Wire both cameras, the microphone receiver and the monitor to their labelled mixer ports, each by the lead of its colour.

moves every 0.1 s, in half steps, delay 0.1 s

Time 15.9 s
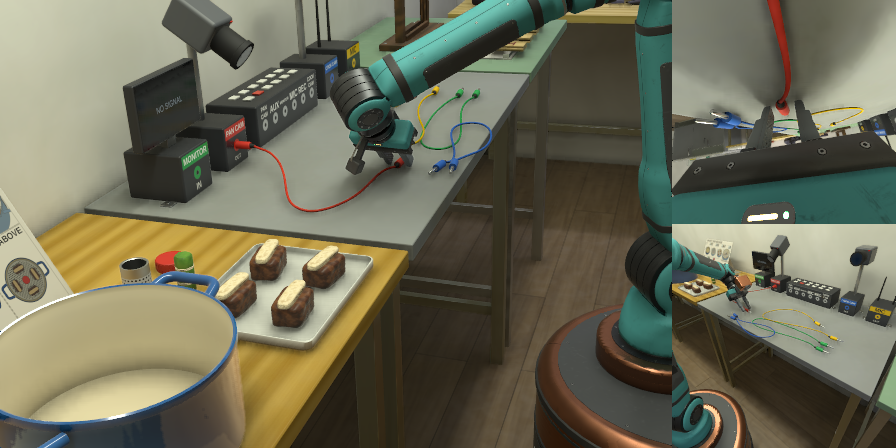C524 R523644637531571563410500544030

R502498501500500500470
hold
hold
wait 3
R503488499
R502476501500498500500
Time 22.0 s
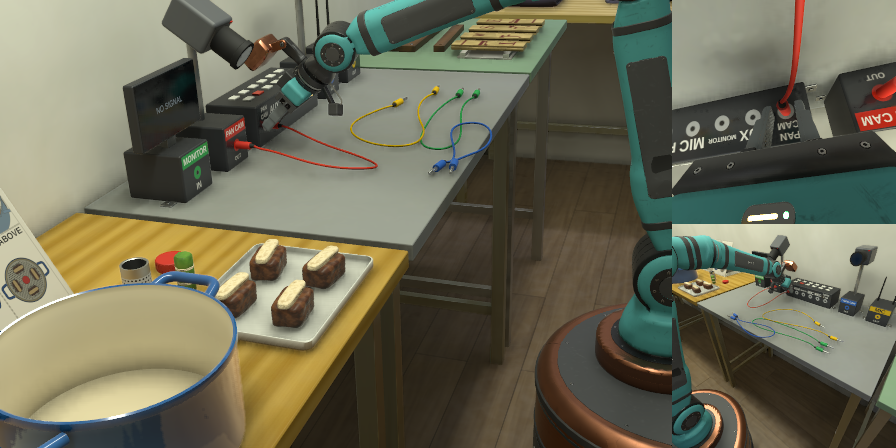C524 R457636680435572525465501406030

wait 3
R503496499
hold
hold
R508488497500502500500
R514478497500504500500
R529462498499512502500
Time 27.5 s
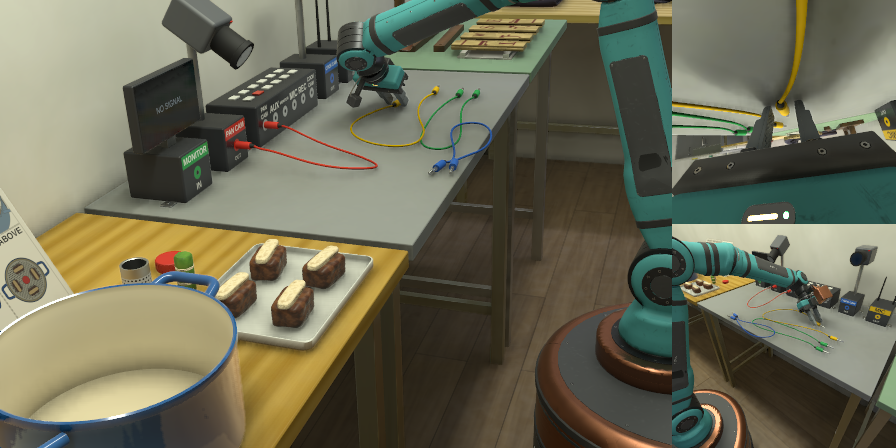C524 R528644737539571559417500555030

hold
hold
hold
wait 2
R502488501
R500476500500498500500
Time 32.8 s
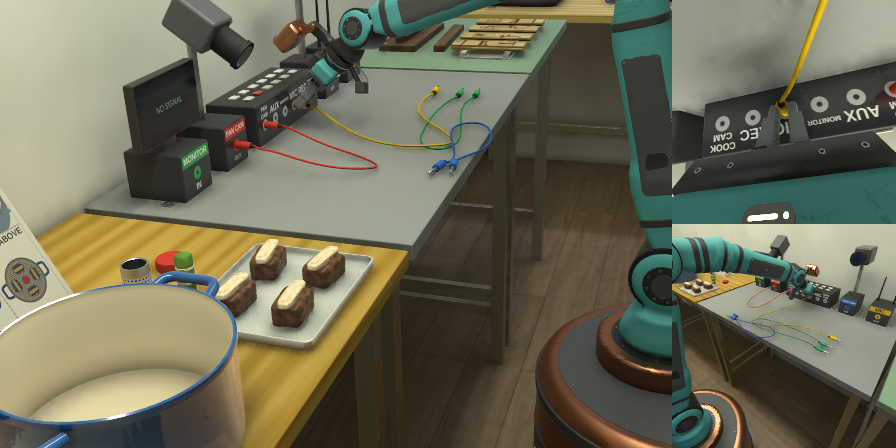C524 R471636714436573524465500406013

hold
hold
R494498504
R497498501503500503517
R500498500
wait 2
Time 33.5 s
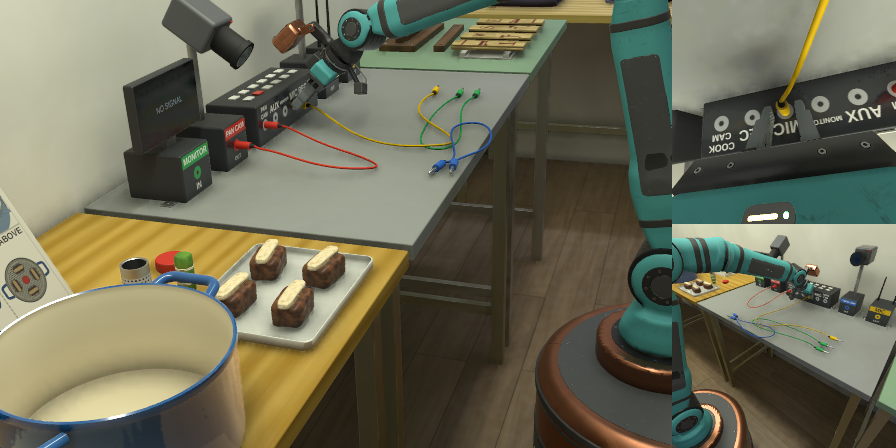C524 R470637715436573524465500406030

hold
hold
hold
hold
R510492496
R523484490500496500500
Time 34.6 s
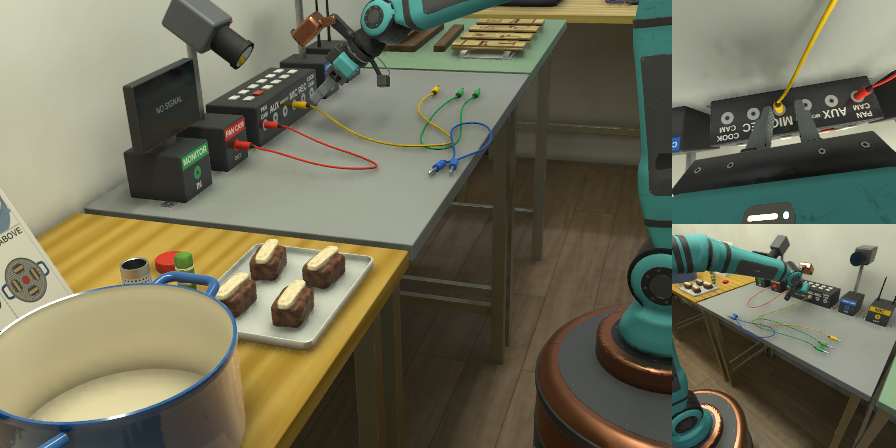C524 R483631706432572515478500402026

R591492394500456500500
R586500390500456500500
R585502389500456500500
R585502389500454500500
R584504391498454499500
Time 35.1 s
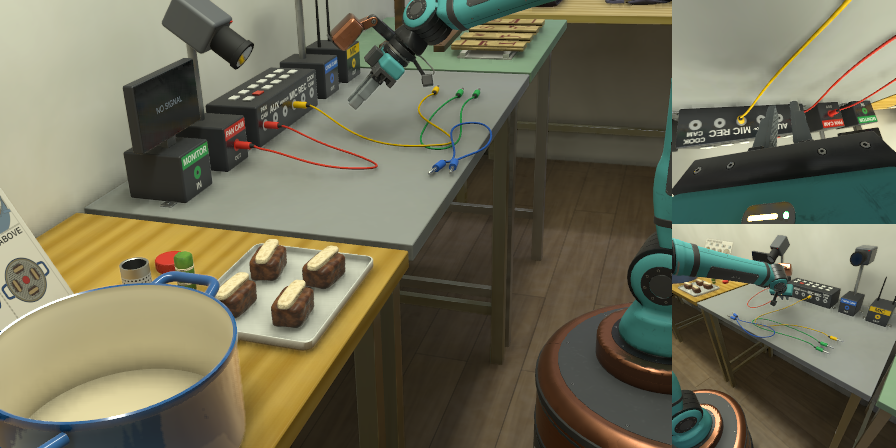C524 R502630683430571493511501401018

R584504391498454499500
R585506389498456499500
R585504389498456499500
R585504389498454499500
R586504392498454499500
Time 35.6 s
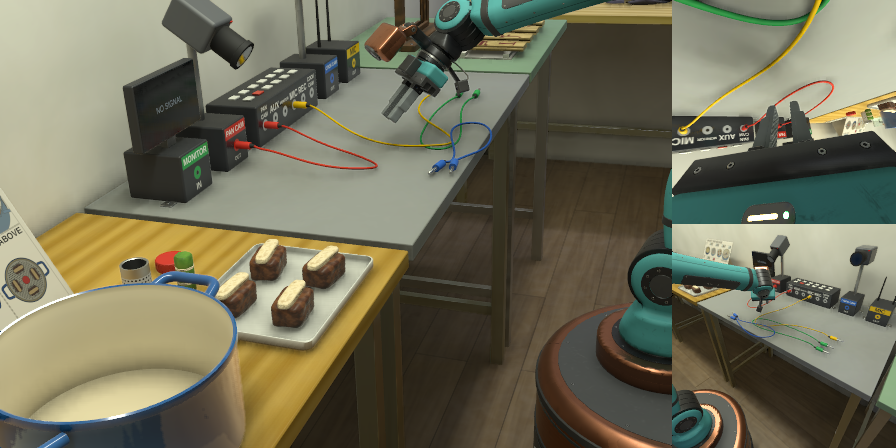C524 R520631660436571470543501410018

R586504392498454499500
R582504395498456499500
R576504401498454499500
R561512421499454497500
R546516443499456497500
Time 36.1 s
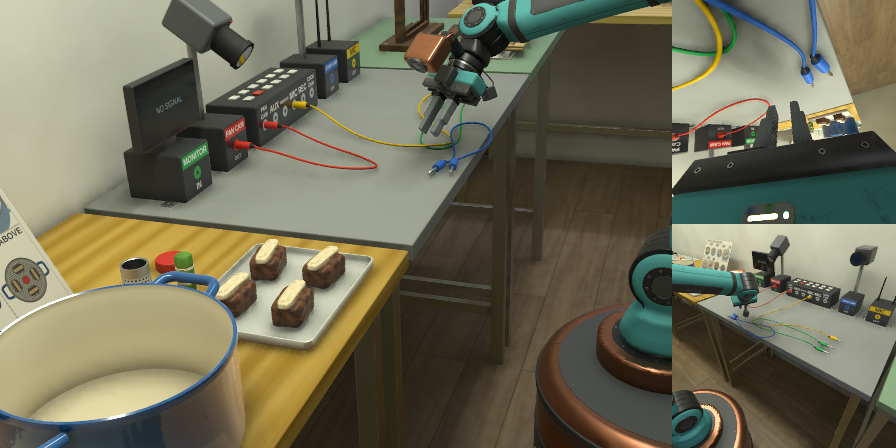C524 R538632637449570450570501429018

R527522465499462497500
R514520482498470499500
hold
R503504499
hold
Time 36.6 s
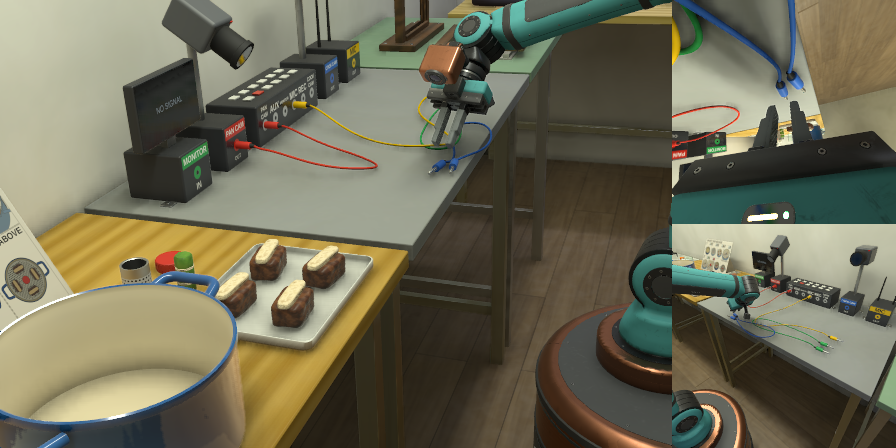C524 R542636632462570440585500447018

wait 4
R501500498
hold
hold
hold
R497510497503498499500
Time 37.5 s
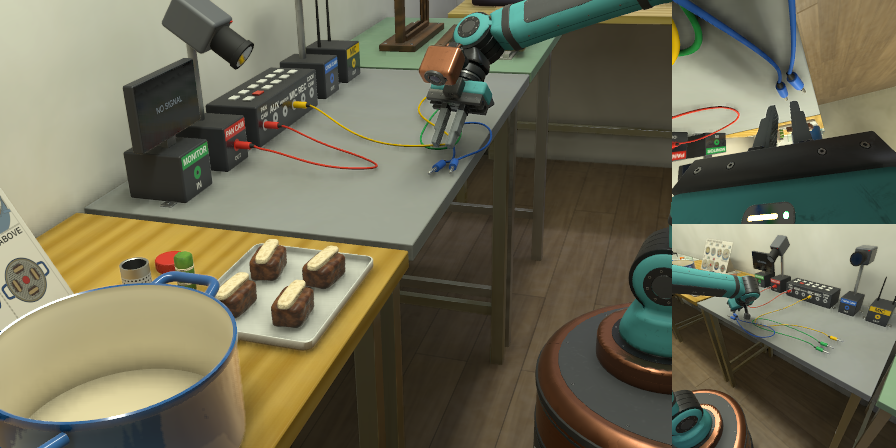C524 R542636632462570440585500447018

R494524493
R492536488
R493538486
R494530487
R496522490
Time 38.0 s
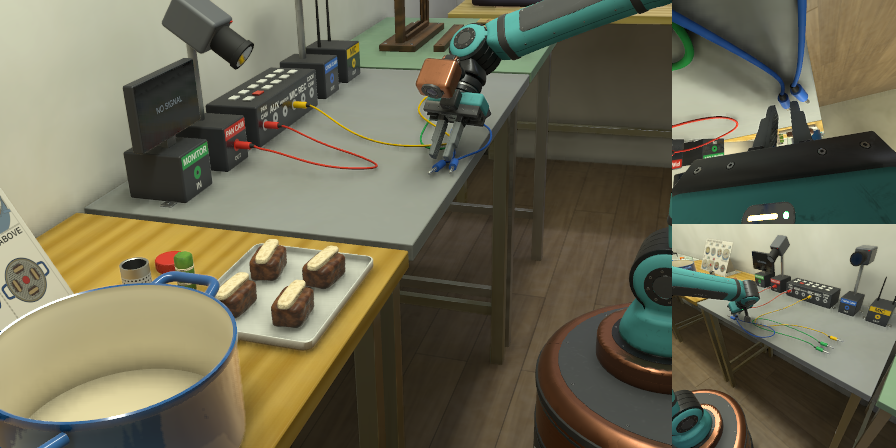C524 R540642630463571440585500448018

R498512493
hold
hold
R500498500500500500482
hold
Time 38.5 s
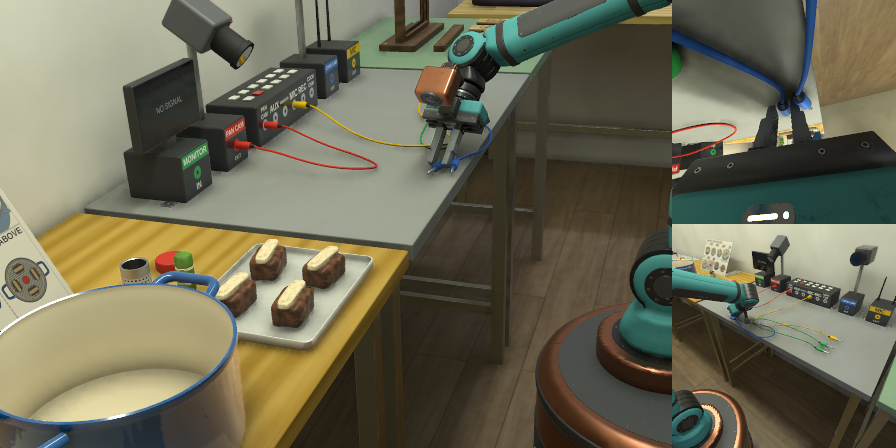C524 R540645629463571440585500448018

hold
hold
R503498499
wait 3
R501488498
R502476501
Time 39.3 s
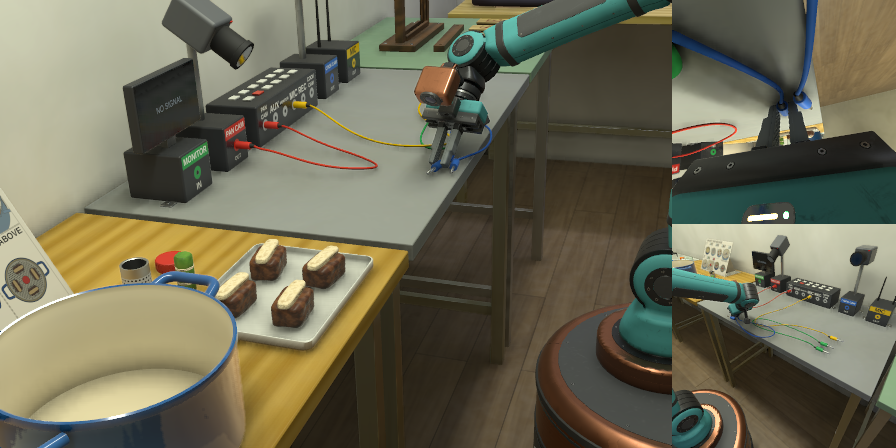C524 R540645629463571440585500448013

R498456510
R496444526
R488446553500504500500
R481458581500510500500
R473476607500522500500
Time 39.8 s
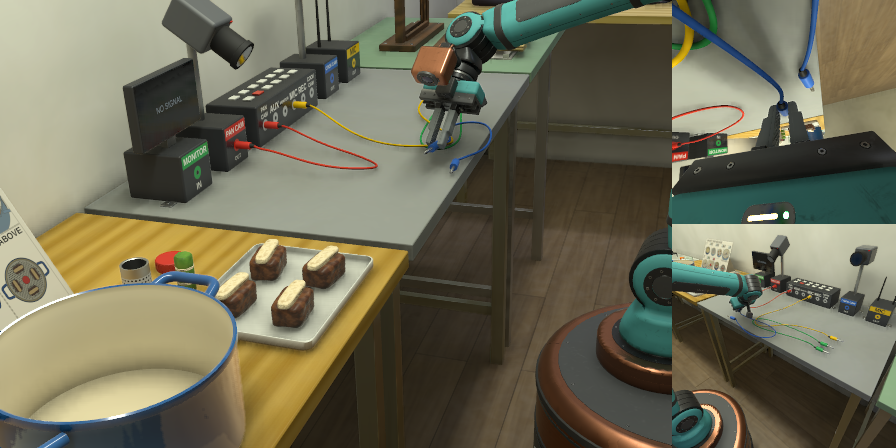C524 R538635634463571440585500447013

R470490624500534500500
R469496632502542501500
R468498636502546501500
R468498636502546501500
R467500638502548501500
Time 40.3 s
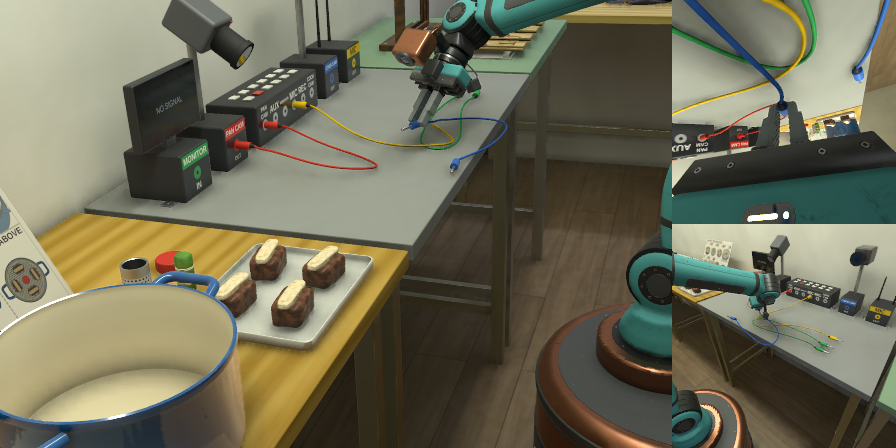C524 R531633662448571452568500427013

R467500638502548501500
R468498636502548501500
R466498635502546501500
R466498635502546501500
R465498637502546501500
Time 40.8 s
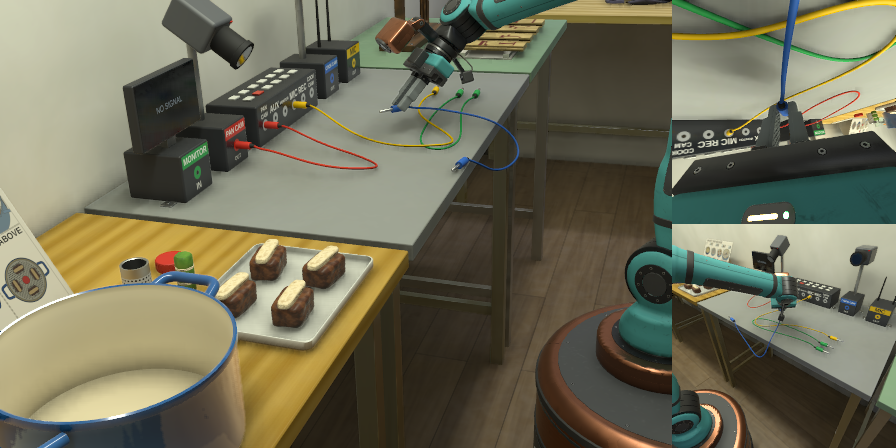C524 R524634691435571472539499408013

R467498638502548501500
R467498638502548501500
R468498636502548501500
R466498635502546501500
R466498635502546501500
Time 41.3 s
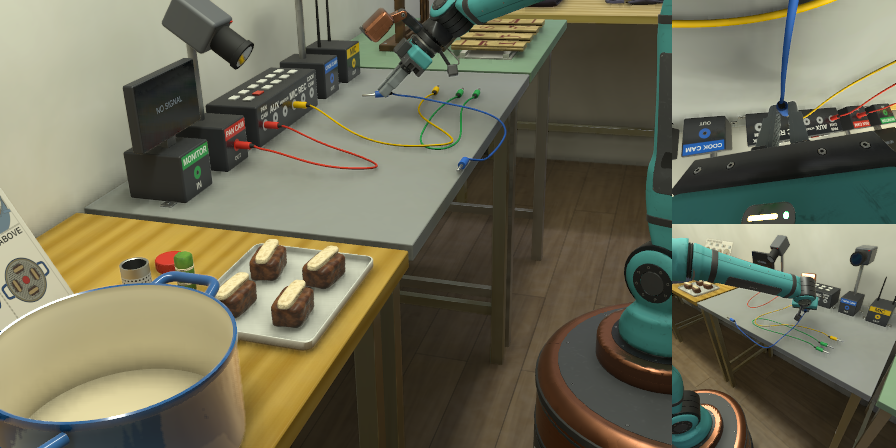C524 R517634721430571496505499400013

R465498637502548501500
R466496635502548501500
R468496629502544501500
R467498620502536501500
R467502599502524501500
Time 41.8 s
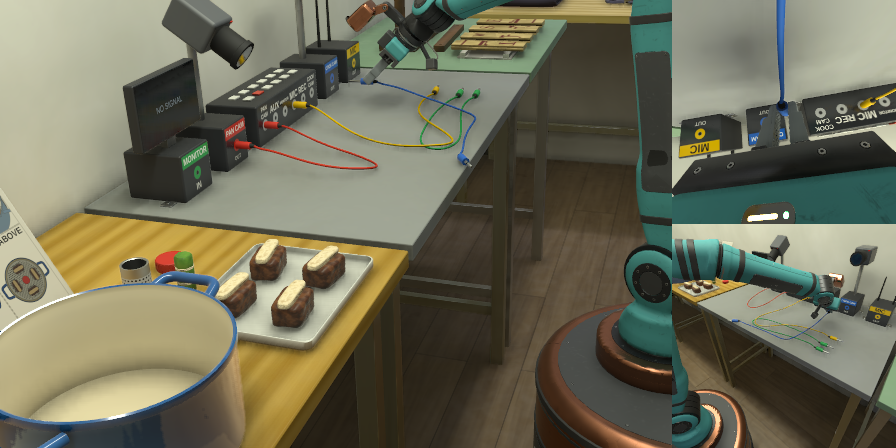C524 R509634751433571519472499404013

R466506575
R472508545
R478506523
R488502508
hold
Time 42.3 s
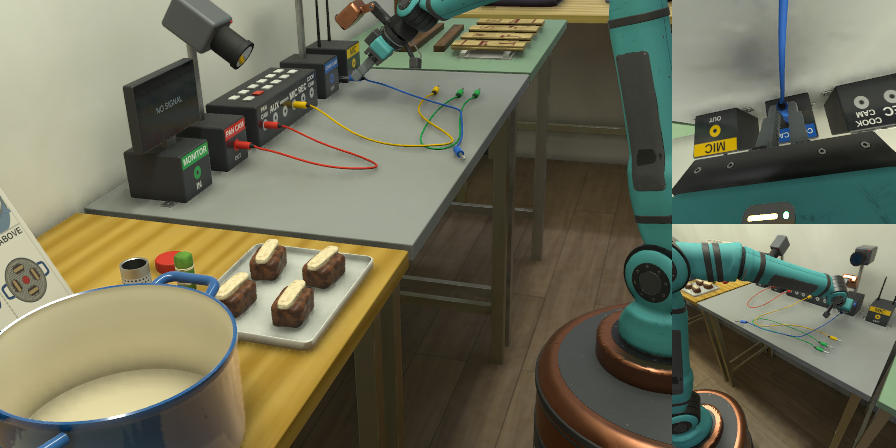C524 R503636764434571525465500406013

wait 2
R494500500500502500500
R487500499
R482500502
R481498503
R481498505
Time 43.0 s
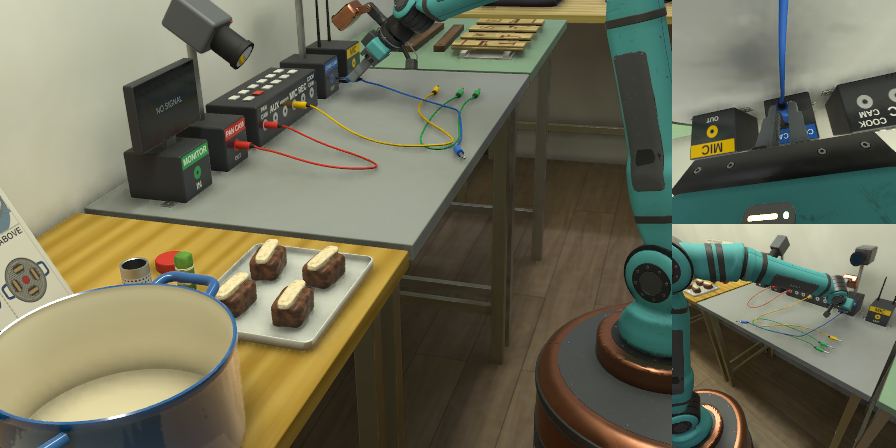C524 R501636764434571525464500407013

R478498506
R473496509
R470496510
R468498511
R470498512
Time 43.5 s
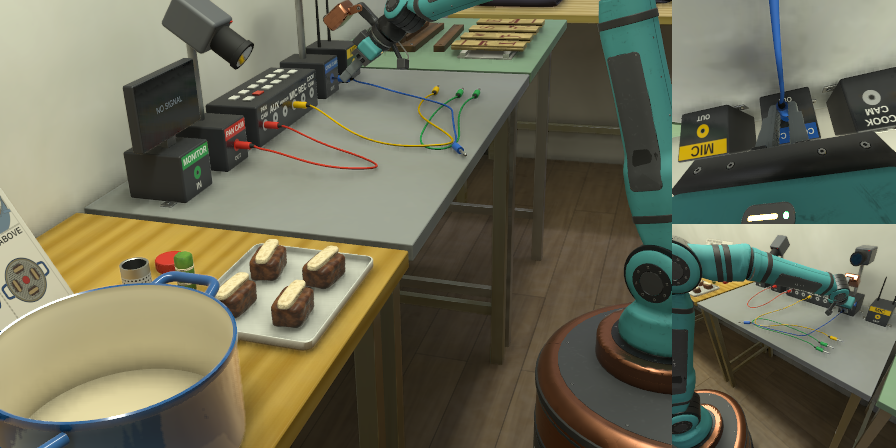C524 R496636766435571525464500407013

R472498511
R475498509
hold
hold
hold
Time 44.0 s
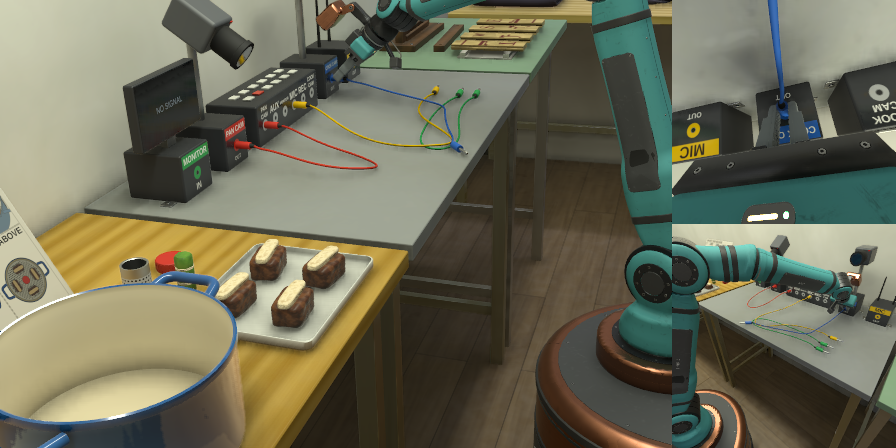C524 R492636768435572525464500407013

R493498502
R498498499501500503517
R500498500
hold
hold
hold
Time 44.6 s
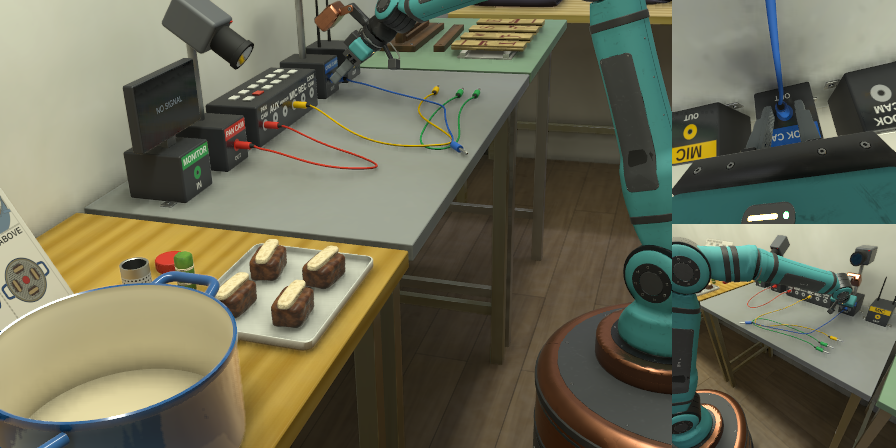C524 R491637768435572525464500407030

hold
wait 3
R501496498
hold
hold
R511490494
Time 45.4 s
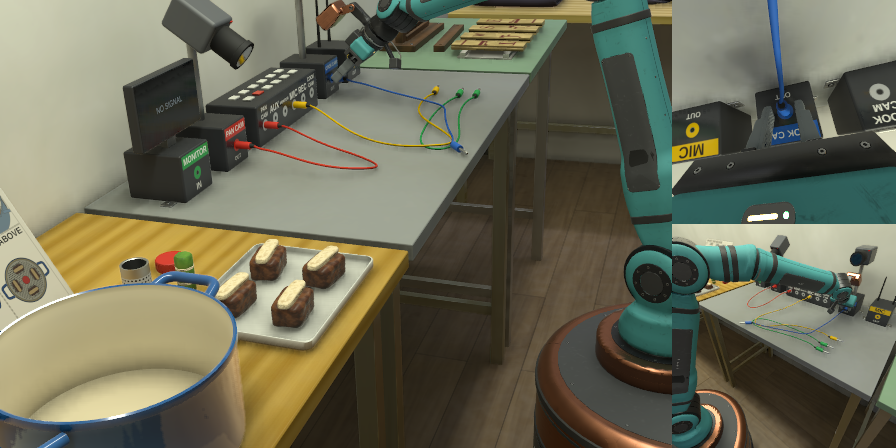C524 R492636768434571525464500407030

R521484489500498500500
R542474476502488501500
R556468462502478501500
R568466443500466500500
R569468428500458500500
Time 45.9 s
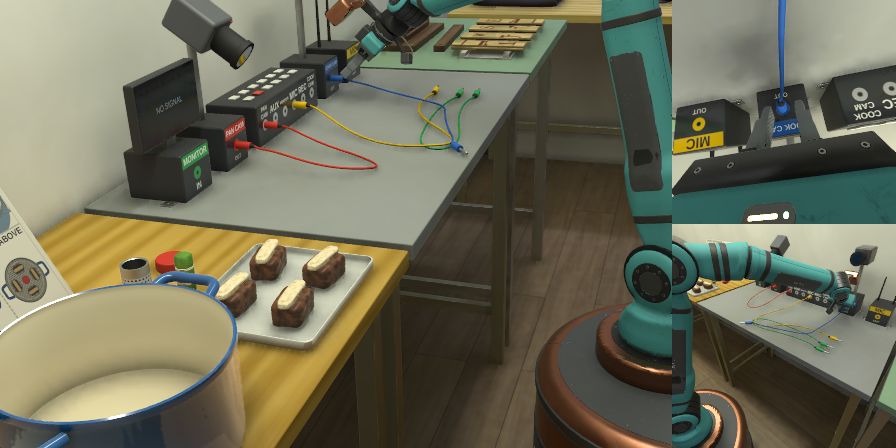C524 R499632763432571520472500404030

R560480418500454500500
R550490412500452500500
R540498410500452500500
R537500411498452499500
R537500411498454499500
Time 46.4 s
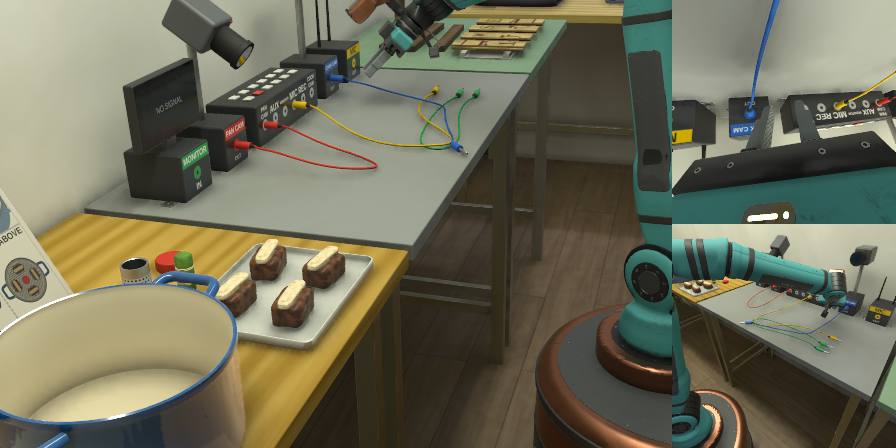C524 R511629746429571497505501400030

R537502411498454499500
R536502409500452500500
R536502409500452500500
R535500411500452500500
R537502411499452497500
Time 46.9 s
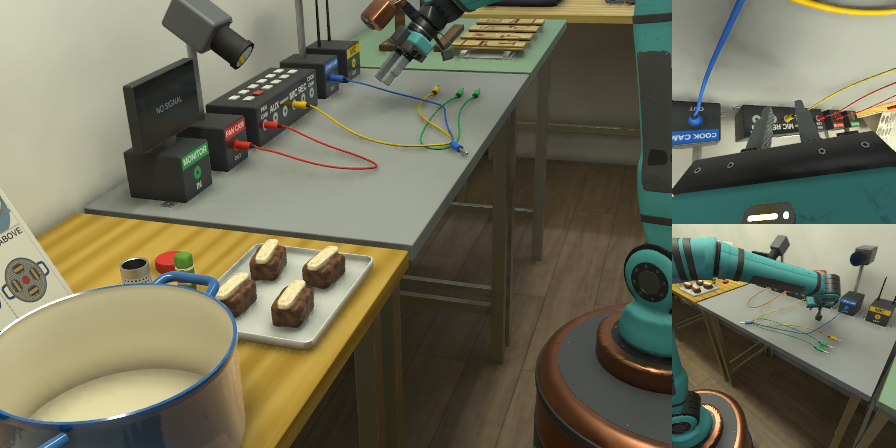C524 R519630727434571473539501408030

R538502410499452497500
R538502410499452497500
R539502412500452500500
R539502412498452499500
R539502412498452499500
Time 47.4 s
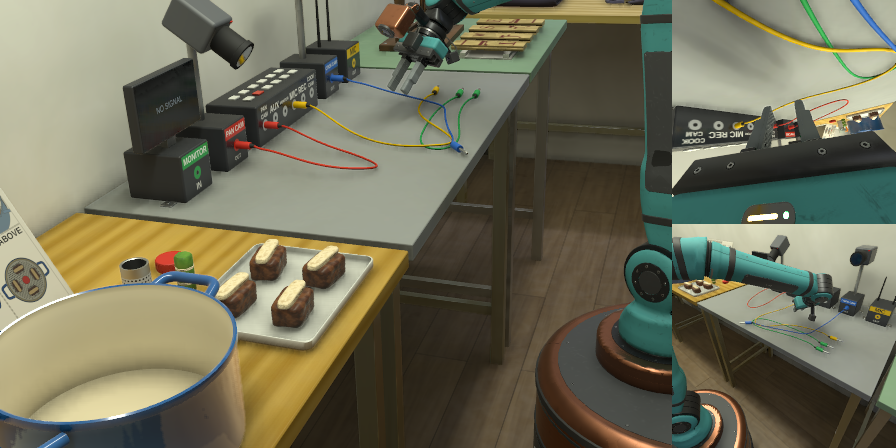C524 R527630708448571452568501427030

R537500411499452497500
R539500412500452500500
R539502412500452500500
R539502412498454499500
R539502412499454497500
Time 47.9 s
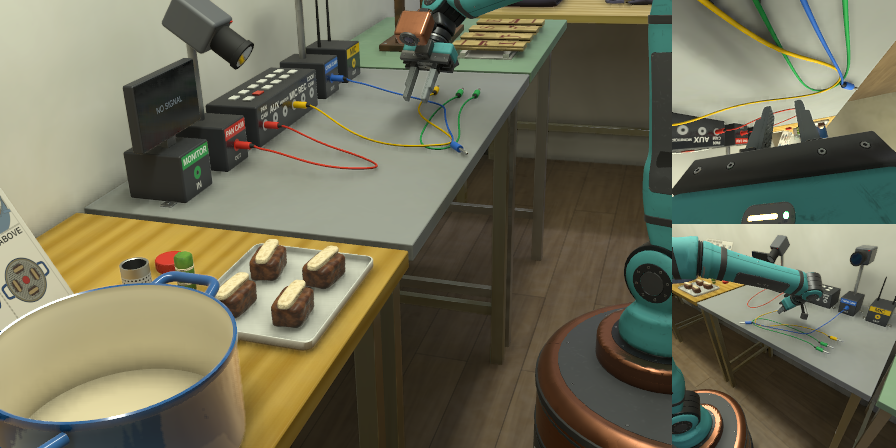C524 R535631690467571437589502455030

R539502412499452497500
R541502413501452498500
R540502415500452500500
R540500415500452500500
R539502419500452500500
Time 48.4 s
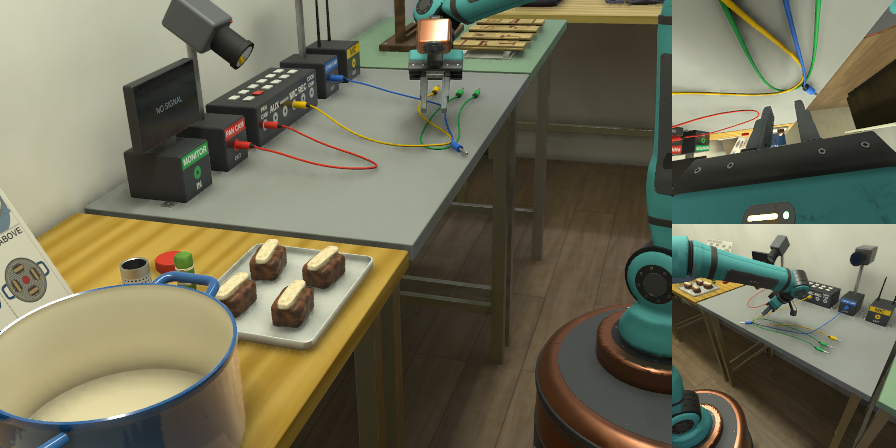C524 R543632671491571430599501489030

R534502425501454498500
R528510440499454497500
R524516456499456497500
R514520475498460499500
R509516488500470500500
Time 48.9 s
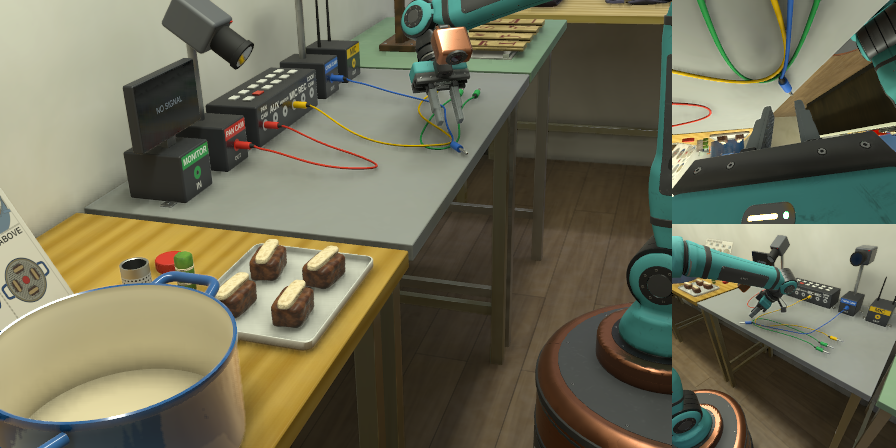C524 R550634658516571431597500523030

R503510497500482500500
hold
hold
hold
R506510496
R510522491
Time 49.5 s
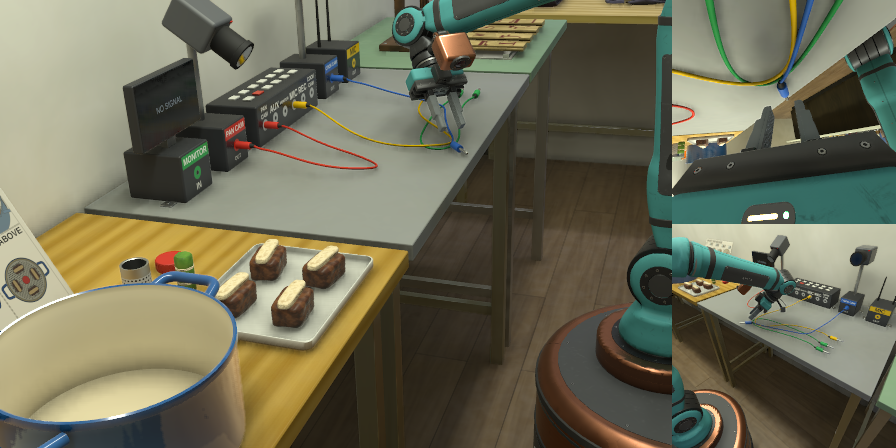C524 R550636657523571433594500534030

R512534485
R511536483
R508532486
R504524489
hold
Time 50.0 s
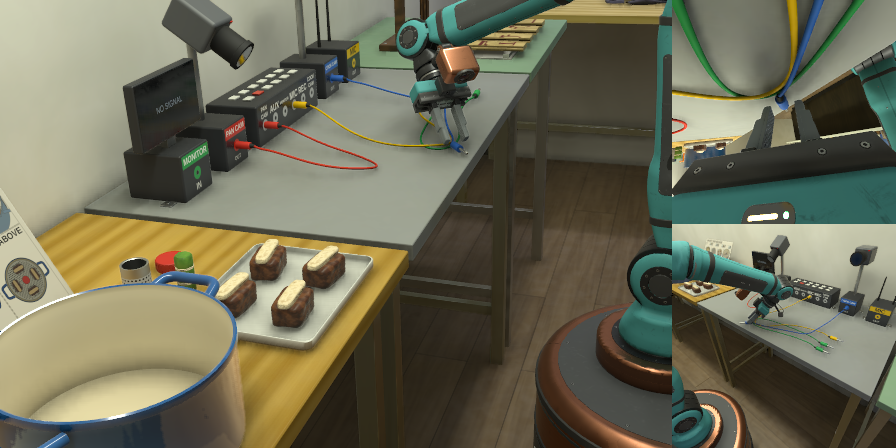C524 R552642654523571433594500533030

R501504496
hold
R503498499500500500470
hold
hold
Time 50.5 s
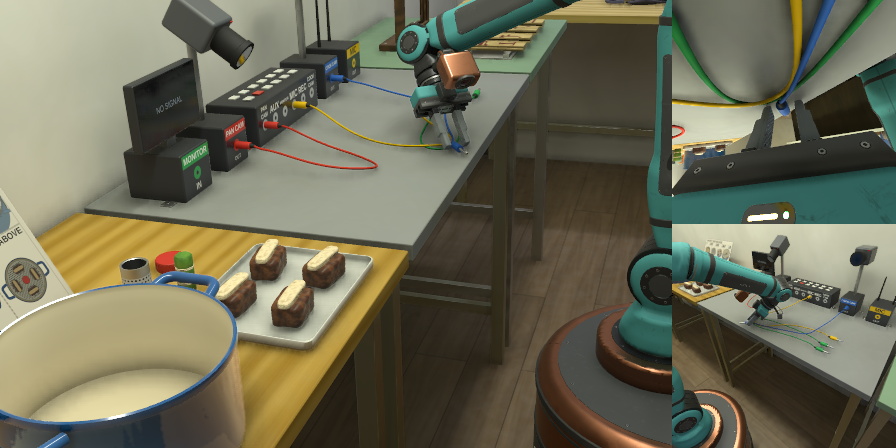C524 R552644654523571433594500533022

hold
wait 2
R501488498
R500476500500502500500
R499456504500512500500
R493446512500524500500
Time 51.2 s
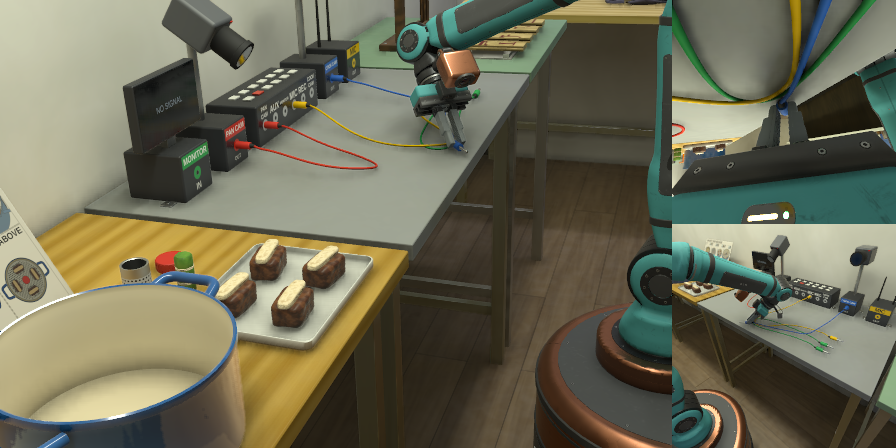C524 R552643654523571433594500533012

R484446524500536500500
R475458537499542502500
R466476549499546502500
R460490557499546502500
R456496562500546500500
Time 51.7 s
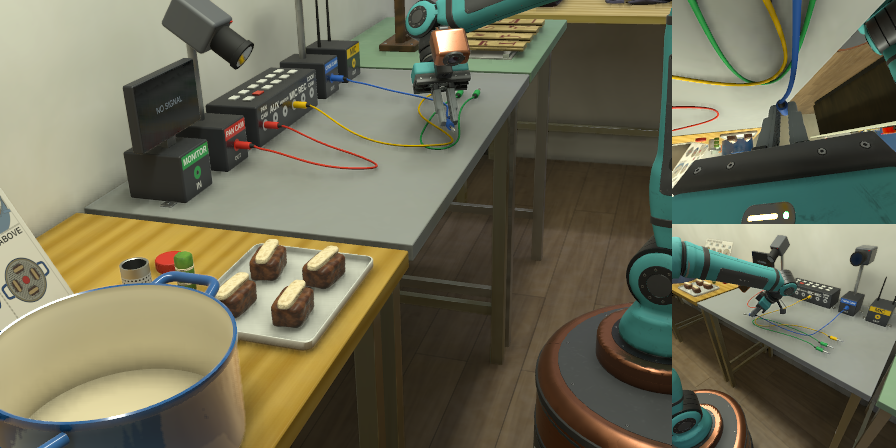C524 R548634659506571430600500509012

R453498563500546500500
R454498561500546500500
R454498561499546502500
R456498562501546503500
R456498562502548501500
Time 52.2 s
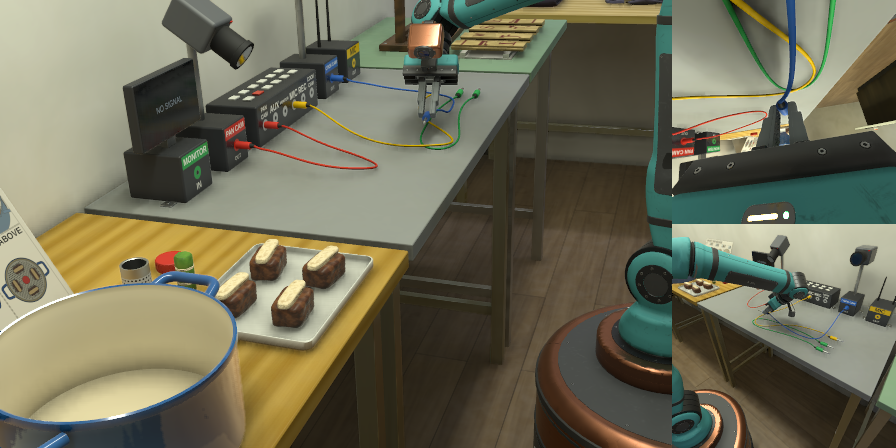C524 R538633673482570431597500475012

R456498562502548501500
R454498561500548500500
R456498562500546500500
R456498562500546500500
R454498561501546503500
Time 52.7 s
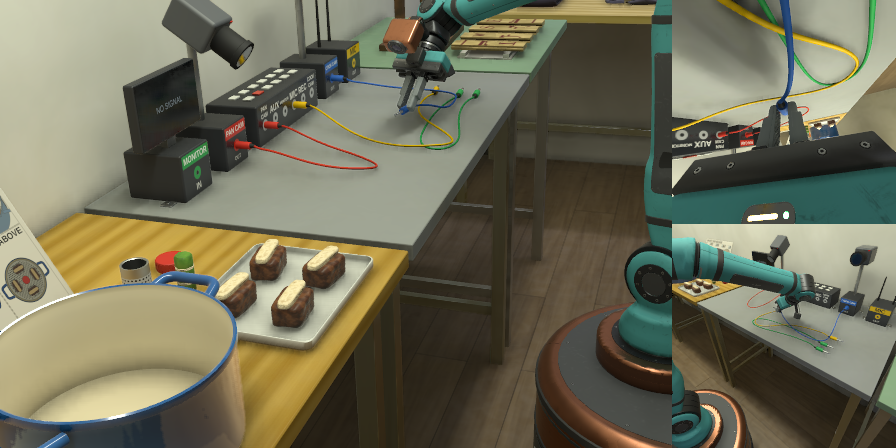C524 R528633687460570442582499443012

R454498561501546503500
R453498563502546501500
R456496562502546501500
R456496562502548501500
R456498562502548501500
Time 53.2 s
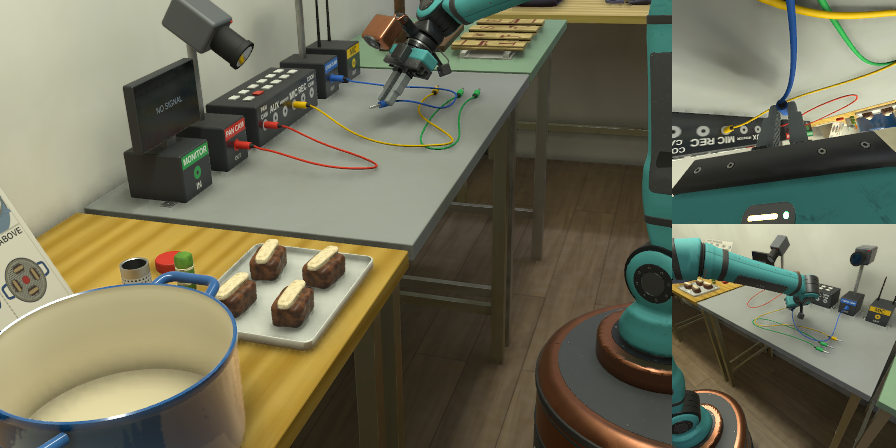C524 R517633701442570459558499418012

R454498561502548501500
R454500561502546501500
R454498561502546501500
R456498562502546501500
R454496561502546501500
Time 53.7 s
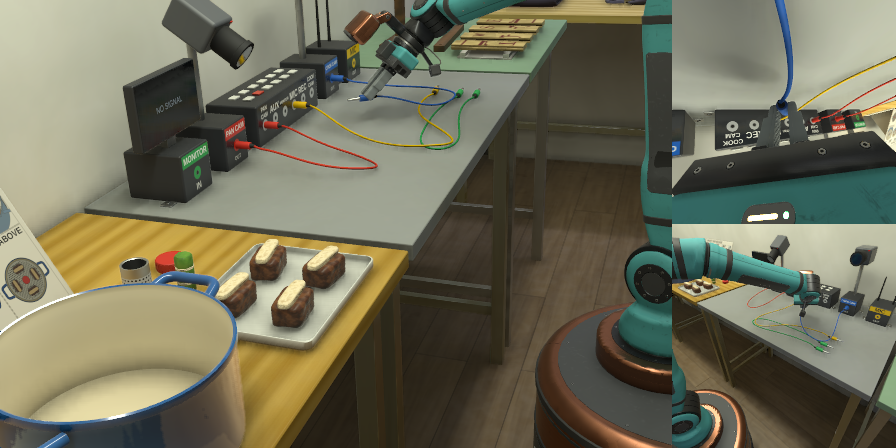C524 R507634715432571481526500403012

R454496561502548501500
R458498558502548501500
R459500555502548501500
R461502545502546501500
R462504537502544501500
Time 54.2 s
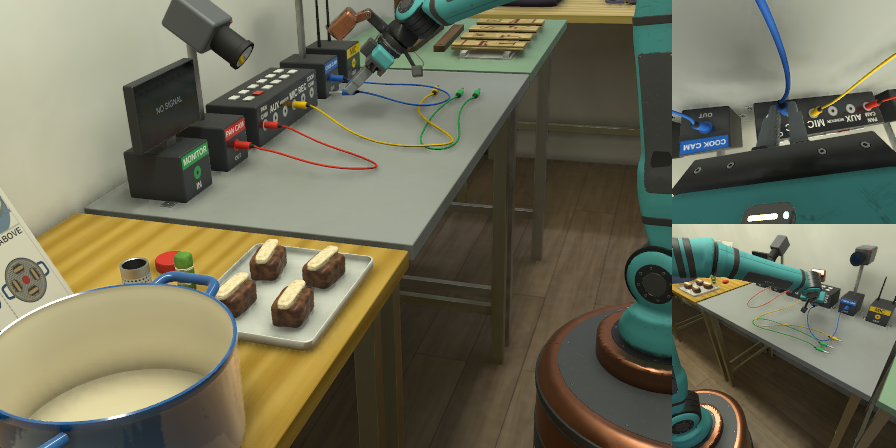C524 R498634728429571506491500400012

R467508524502538501500
R476508512502530501500
R487504506
hold
R500496500500502500500
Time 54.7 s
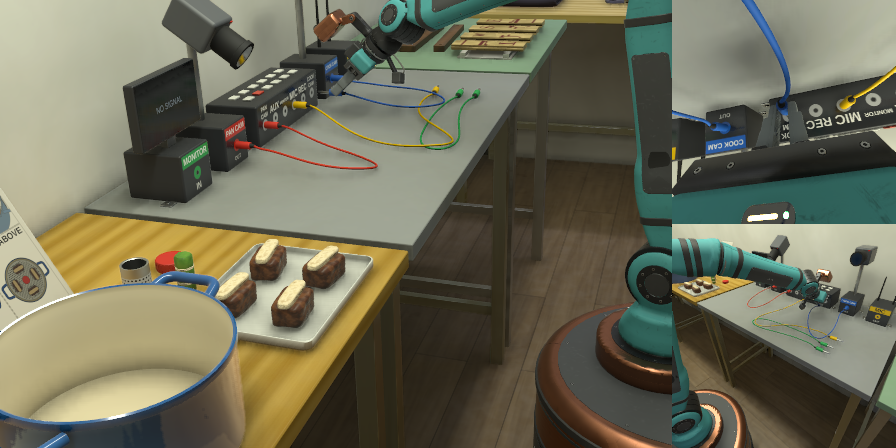C524 R491636734434570525465500406012

hold
hold
R503498499
hold
hold
R503498499
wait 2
R496500500
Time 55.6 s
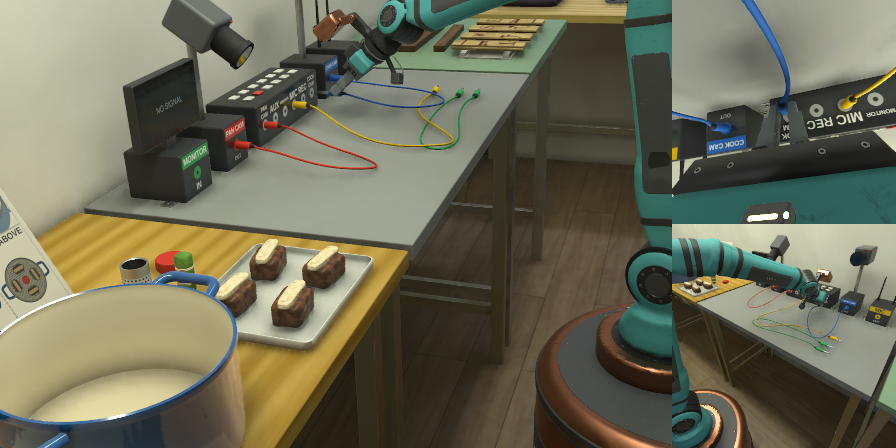C524 R491636734434570526464500407012

R488500502500502500500
R483500504
R483498506
R480496507
R477498508
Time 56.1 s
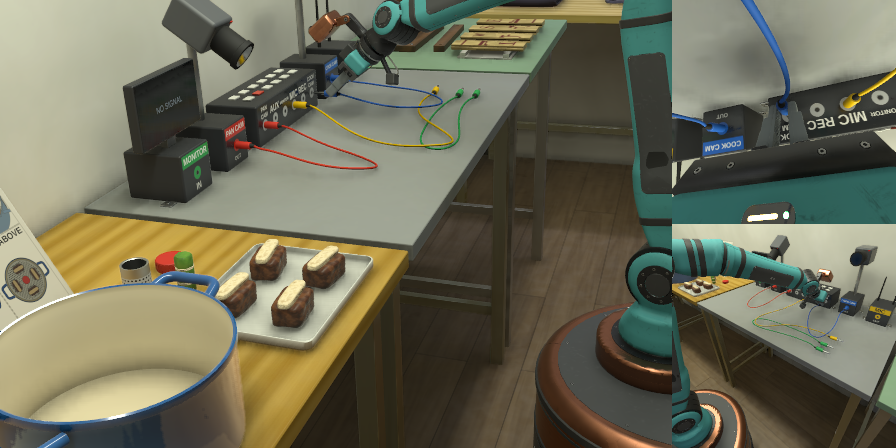C524 R488636735434571526463500407012

R475498509
R472498511
R470496512
R467496513
R472498511
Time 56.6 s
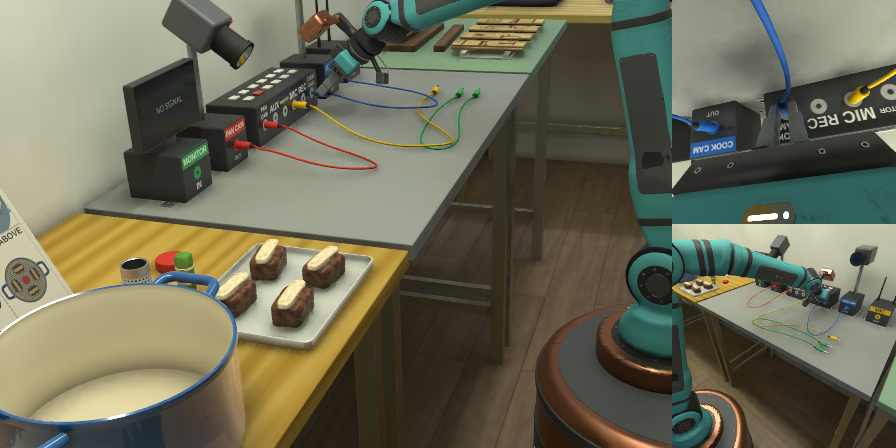C524 R482636737435571526463500407012

R475498509
R484498507
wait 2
R495498502
R500498500501500503518
R502498501
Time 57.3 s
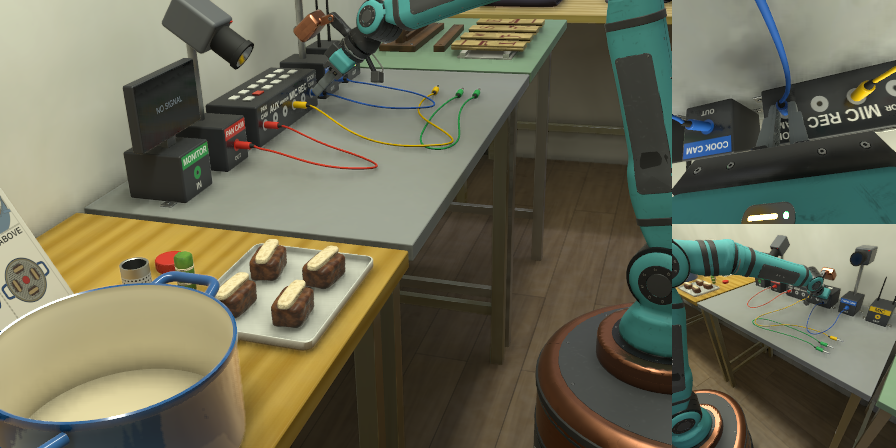C524 R480636737435572525463500407012

hold
R503496497501500503500
R503494497
hold
hold
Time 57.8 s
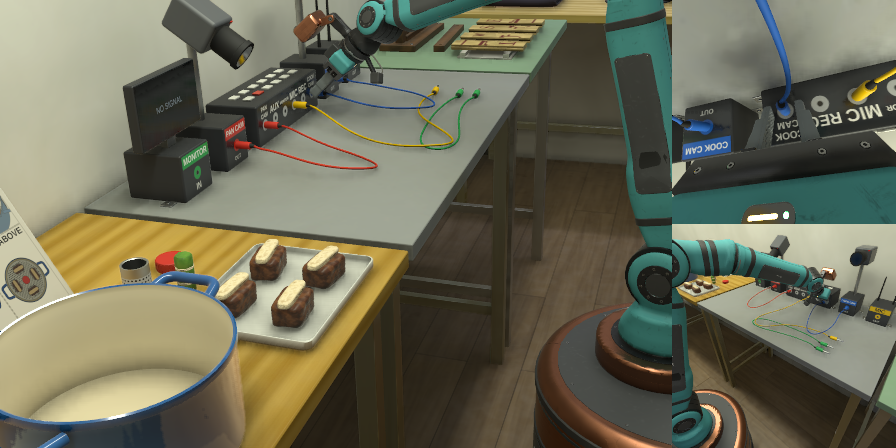C524 R480636738434571526463500407030

R510492496
R523486492500502500500
R546474488500512500500
R568466486500524500500
R587464491502536501500
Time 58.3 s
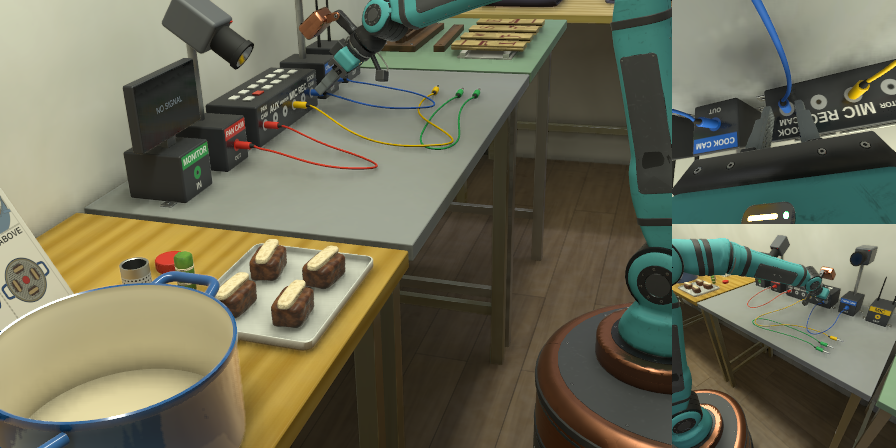C524 R484634736435571528460500408030

R598470498502542501500
R596482512500546500500
R591492521500546500500
R586500528500548500500
R585502529500548500500
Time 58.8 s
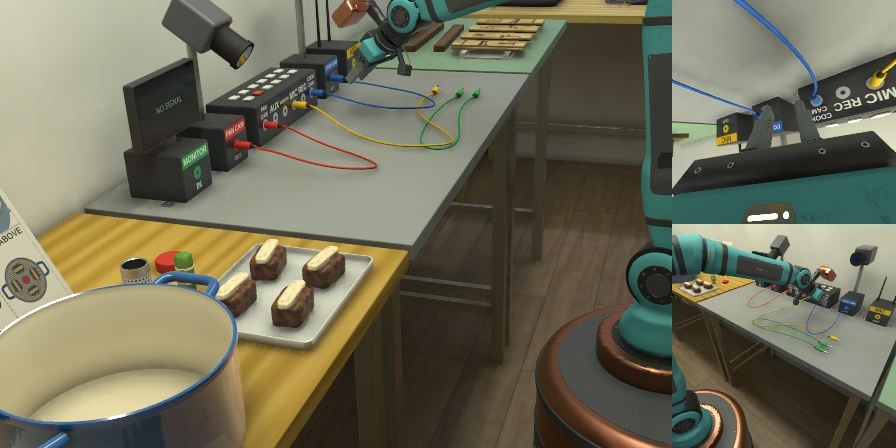C524 R504629738447570547433500425030

R585504529500548500500
R583502531500548500500
R583504529501548498500
R583504529501548498500
R585504529501548498500
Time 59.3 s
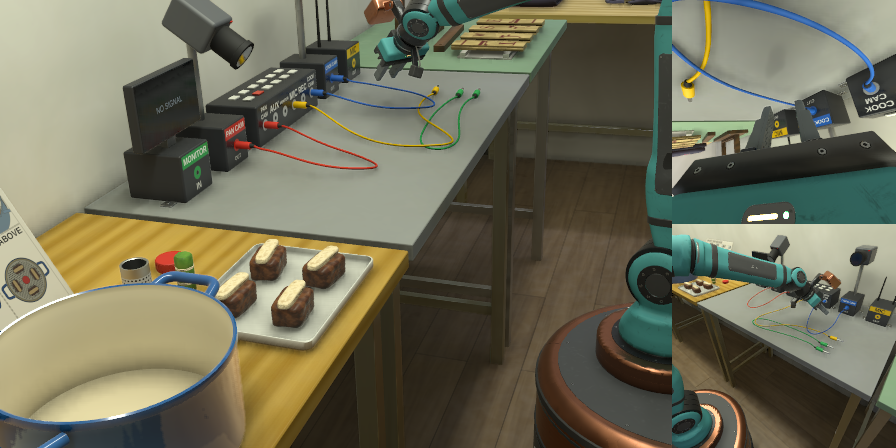C524 R522630744466570562412499453030

R585502529501548498500
R585504529501548498500
R583504529499548497500
R580504527498548499500
R574504525500548500500
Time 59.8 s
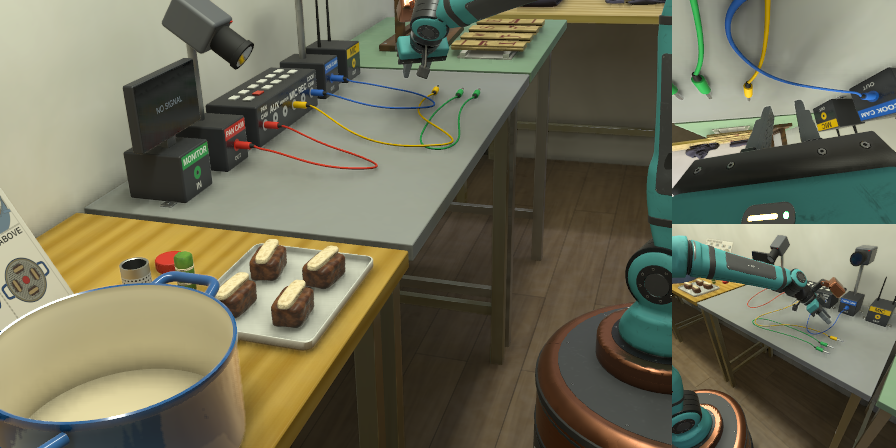C524 R540631751490571570401499487030

R561510520501548498500
R546518514501548498500
R527522508499540497500
R514520503499532497500
R506510500501518498500
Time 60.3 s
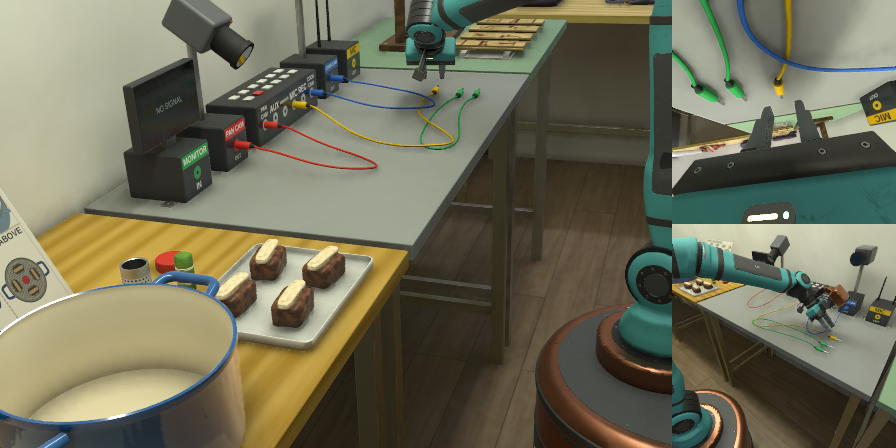C524 R550635754514571570402499520030

hold
R503500499500502500500
hold
hold
R500510504
